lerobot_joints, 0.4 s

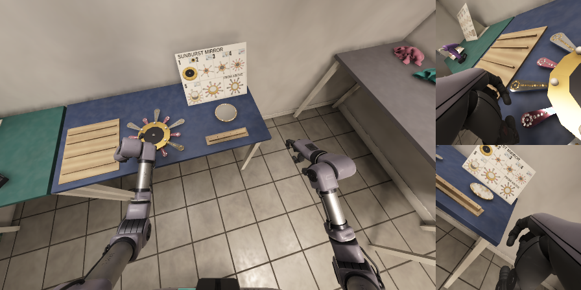R joints -6 33 121 33 -66 3, 471 -350 135, 13 4 -99, 96 25 13, 20, tips 16 22 108, 23 71 109, 5 43 74, -11 40 66, -27 38 60. L joints 13 11 85 -25 -90 74, 482 452 54, -2 0 -100, -21 -98 0, 8, tips 16 -31 109, 22 -64 110, 5 -43 74, -11 -40 66, -27 -37 59. Torso joints 634. Base. Head 0 66. Camera 220 0 786, 41 0 -91, 0 -100 0
{"right_j1.pos": -5.7, "right_j2.pos": 33.1, "right_j3.pos": 121.0, "right_j4.pos": 33.5, "right_j5.pos": -65.7, "right_j6.pos": 2.8, "right_grip.pos": 21, "right_thumb_x.pos": 15.8, "right_thumb_y.pos": 22.1, "right_thumb_z.pos": 108.0, "right_index_x.pos": 23.1, "right_index_y.pos": 71.3, "right_index_z.pos": 109.5, "right_middle_x.pos": 5.0, "right_middle_y.pos": 43.5, "right_middle_z.pos": 73.8, "right_ring_x.pos": -11.3, "right_ring_y.pos": 40.3, "right_ring_z.pos": 65.6, "right_little_x.pos": -27.1, "right_little_y.pos": 37.9, "right_little_z.pos": 59.7, "left_j1.pos": 13.1, "left_j2.pos": 11.4, "left_j3.pos": 85.2, "left_j4.pos": -24.9, "left_j5.pos": -89.9, "left_j6.pos": 74.1, "left_grip.pos": 8, "left_thumb_x.pos": 15.7, "left_thumb_y.pos": -30.8, "left_thumb_z.pos": 109.0, "left_index_x.pos": 22.4, "left_index_y.pos": -64.2, "left_index_z.pos": 109.8, "left_middle_x.pos": 5.0, "left_middle_y.pos": -43.5, "left_middle_z.pos": 74.1, "left_ring_x.pos": -11.3, "left_ring_y.pos": -40.3, "left_ring_z.pos": 66.0, "left_little_x.pos": -27.0, "left_little_y.pos": -37.3, "left_little_z.pos": 59.4, "t1.pos": 634.3, "forward.pos": 0.0, "left.pos": 0.0, "turn_left.pos": 0.0, "pan.pos": 0.1, "tilt.pos": 65.9}

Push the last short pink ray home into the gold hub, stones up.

{"right_j1.pos": -5.7, "right_j2.pos": 33.1, "right_j3.pos": 121.0, "right_j4.pos": 33.4, "right_j5.pos": -65.7, "right_j6.pos": 2.8, "right_grip.pos": 21, "right_thumb_x.pos": 15.8, "right_thumb_y.pos": 21.7, "right_thumb_z.pos": 108.5, "right_index_x.pos": 23.0, "right_index_y.pos": 71.4, "right_index_z.pos": 109.4, "right_middle_x.pos": 5.0, "right_middle_y.pos": 43.9, "right_middle_z.pos": 73.5, "right_ring_x.pos": -11.6, "right_ring_y.pos": 40.9, "right_ring_z.pos": 64.9, "right_little_x.pos": -27.4, "right_little_y.pos": 38.0, "right_little_z.pos": 59.5, "left_j1.pos": 9.7, "left_j2.pos": 12.5, "left_j3.pos": 86.4, "left_j4.pos": -24.0, "left_j5.pos": -88.3, "left_j6.pos": 77.3, "left_grip.pos": 9, "left_thumb_x.pos": 15.6, "left_thumb_y.pos": -30.1, "left_thumb_z.pos": 108.5, "left_index_x.pos": 22.2, "left_index_y.pos": -60.0, "left_index_z.pos": 109.4, "left_middle_x.pos": 5.0, "left_middle_y.pos": -43.5, "left_middle_z.pos": 75.0, "left_ring_x.pos": -11.3, "left_ring_y.pos": -40.3, "left_ring_z.pos": 66.8, "left_little_x.pos": -27.0, "left_little_y.pos": -38.3, "left_little_z.pos": 59.4, "t1.pos": 634.3, "forward.pos": 0.1, "left.pos": 0.2, "turn_left.pos": 0.0, "pan.pos": 0.0, "tilt.pos": 65.9}
